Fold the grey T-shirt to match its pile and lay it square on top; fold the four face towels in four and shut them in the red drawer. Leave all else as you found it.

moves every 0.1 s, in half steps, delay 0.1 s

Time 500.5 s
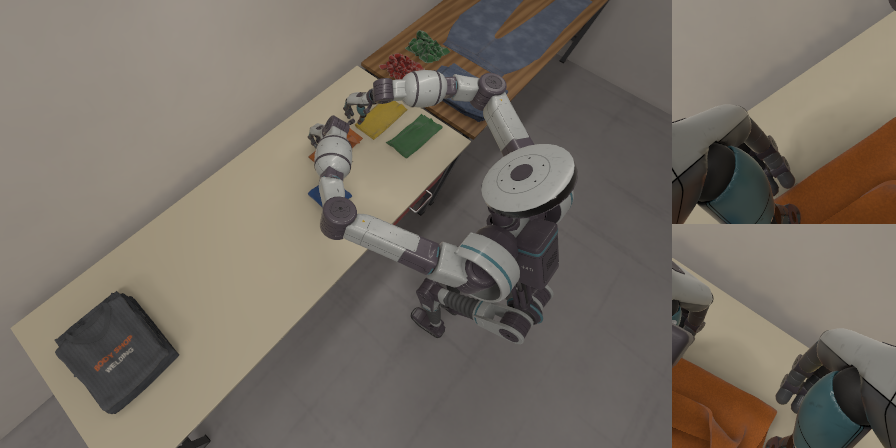C565 R533811535500600500427500568038t521529653i530587655m506587655e669760527 L494830510502600498573497432018t521462653i530425655m506423654e511758378

L500530500t501500500i500502500m499500500
L500520500t501496499i500505499m500501499e500504500
L500518500t500499500i500499500m500500501
L500510500t500498500i500501500m500501500
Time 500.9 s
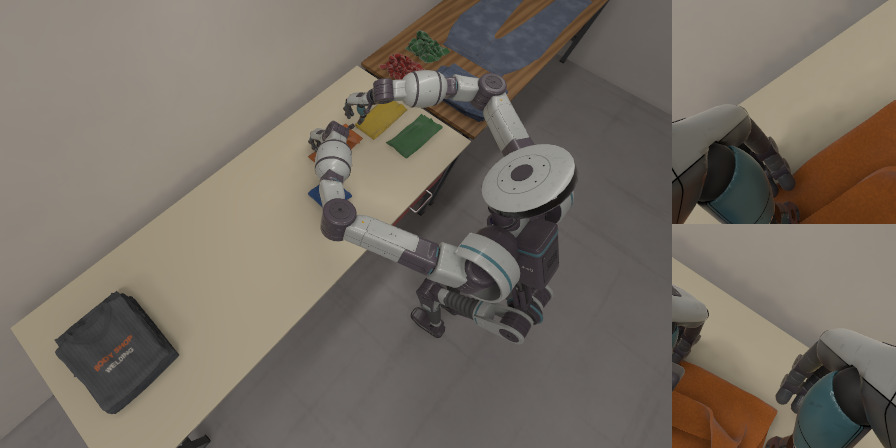C565 R533811535500600500427500568038t521529653i530587655m506587655e669760527 L494837510501600498573498432012t522459652i530428654m506425654e511762378

Lt500495499i500503499m500502500
Lt501490498i500506499m500503499
Lt501493498
Lt500497500i500502500
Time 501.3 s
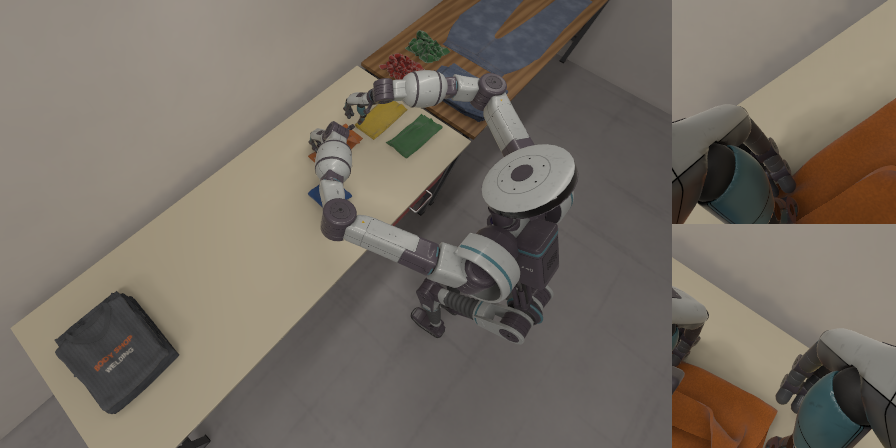C565 R533811535500600500427500568038t521529653i530587655m506587655e669760527 L494837510501600498573498432004t522454651i530431653m506427654e511762379

Lt500501500m500501500
Lt500502501i500499500
hold
Lt499502501m500500501
Lt499502501i500499501
L500506498
L503506496502500500500t500503500i500497501m500498500
Lt500502500i500496500
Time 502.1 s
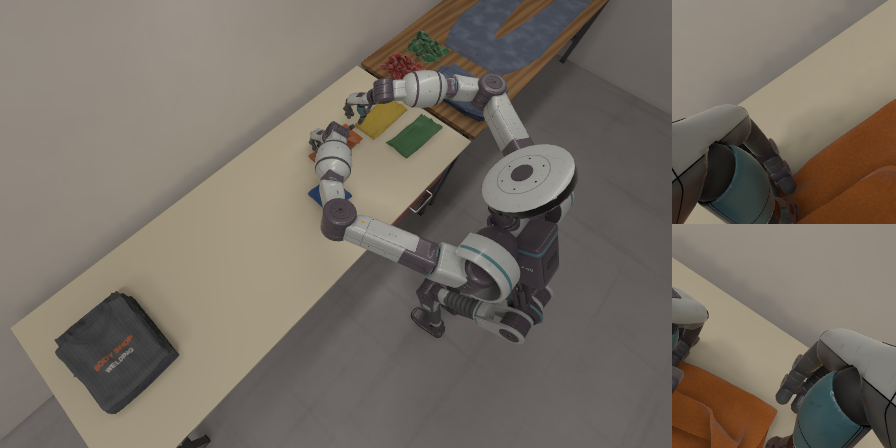C565 R534811535500600500427500568038t521529653i530587655m506587655e669760527 L494837510501600499573498432006t522456653i530431654m506428654e511762378

L505506495t500506500i500491500m500494500
L505506495500500502500t500503501i500494501m500497501
L505506495t500506501i500491501m500494501
L505506495t500506501m500495501
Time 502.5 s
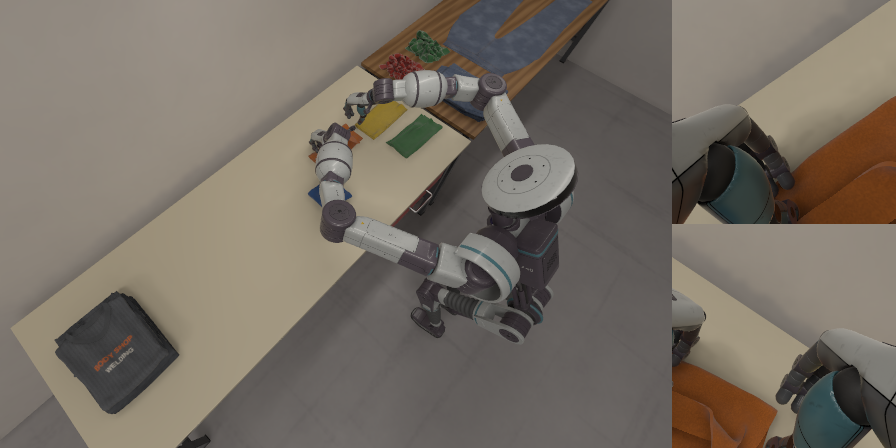C565 R533811535500600500427500568038t521529653i530587655m506587655e669761527 L495837509500600500573500432013t521459653i530426654m506424654e511762377

L505506495t500510501i500489501m500491501
L505506495t500507501i501493501m500495501
Lt500510501i501491501m500493501
L503506496
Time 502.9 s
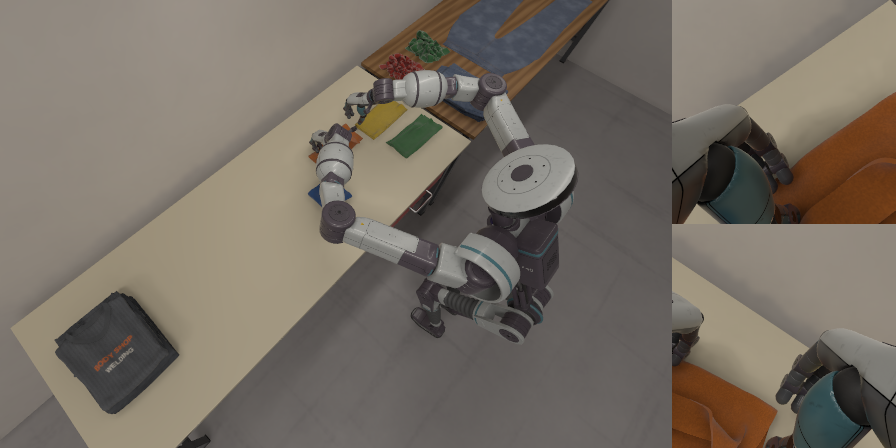C565 R533811535500600500427500568038t521529653i530587655m506587655e669761527 L496837508500600500573500432024t522463653i530419654m506419654e510762376

L505508495t500513500i500489501m500491500
L505508495t499510500i500492501m500494500
L505508495t499511500i500490501m500492501
L503506496500500500500t500509500i500491500m500493501
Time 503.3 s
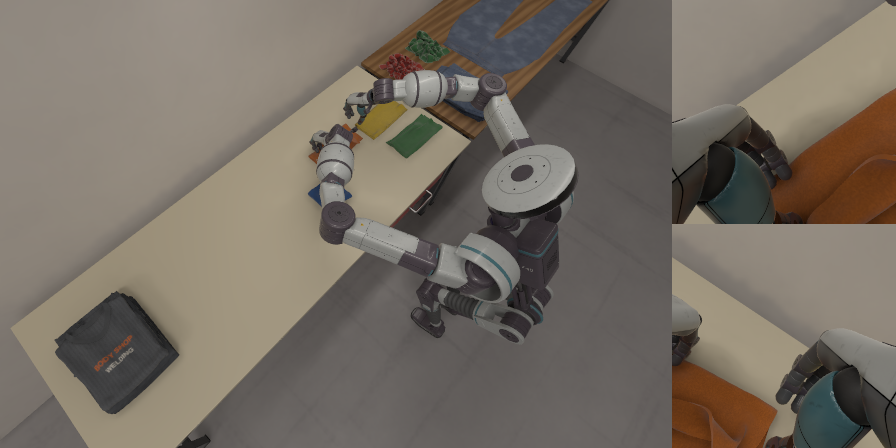C565 R534811535500600500427500568038t521529653i530587655m506587655e669760527 L497837508500600500573500432039t521472653i530413655m506412654e510762376

L503508494t500512500i500488500m500490500
L503508494t500509500
L503508494t500509500i500489500m500490500
L503506496t500510500i500489500m500491501
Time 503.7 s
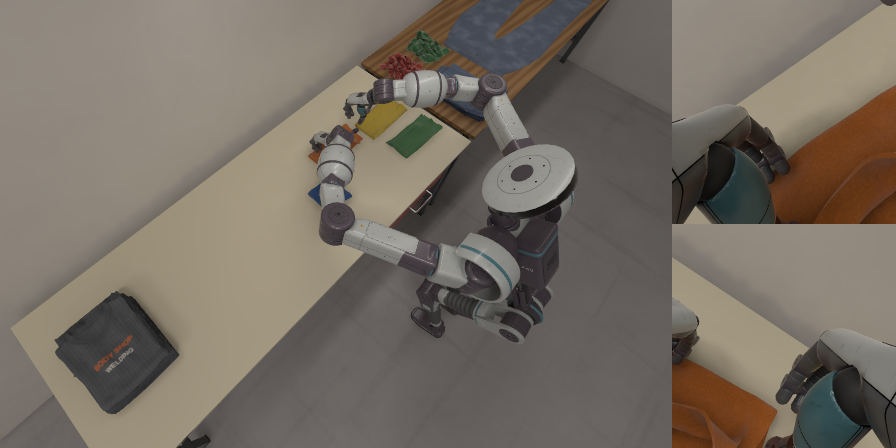C565 R534811535500600500427500568038t521529653i530587655m506587655e669761527 L498837507499600500573501432056t521481653i530404654m506404654e510762374

L503506496t500512499i500488499m500489500
L505506497i500490499m500492500
L505508495t500509500i500491500m500492500
L505506495t500508500i500491500m500492500
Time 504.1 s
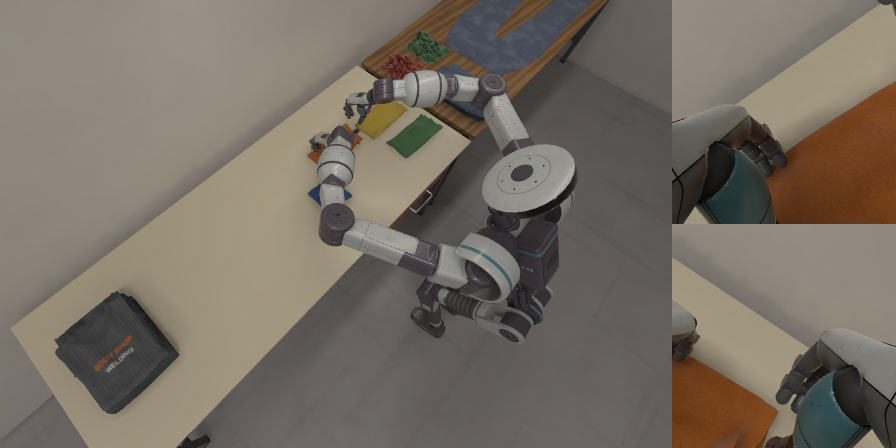C565 R533811535500600500427500568038t521529653i530587655m506587655e669761527 L499837506499600500573501432077t521491652i530394654m506394654e509762374

L505506497t500502501i500499501m500497501
L503506496t500498501i500502501m500500501
L503506496
L505506495t500500501i500499500m500501500e500494500
